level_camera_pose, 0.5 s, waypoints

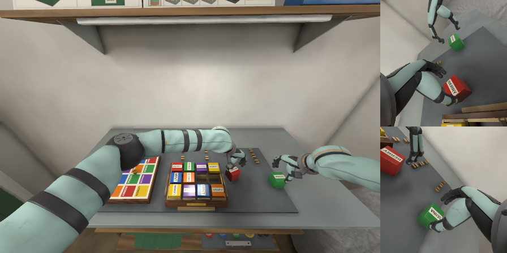R 366 449 322, -1 100 -1, -1 1 100, 58, tips 13 4 104, 20 74 105, 6 75 106. L 191 457 360, 0 100 0, -92 0 -39, 59, tips 12 -3 105, 20 -75 105, 6 -75 106. Base. Camera 538, -1 56 83, 100 1 0
R591612330499600499499501600058t500500500i500500500m500500500 L548614340500600500408500461059t500500500i500500500m500500500 B500500500

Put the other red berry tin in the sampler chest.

R593614331500600499499501600058t500499500
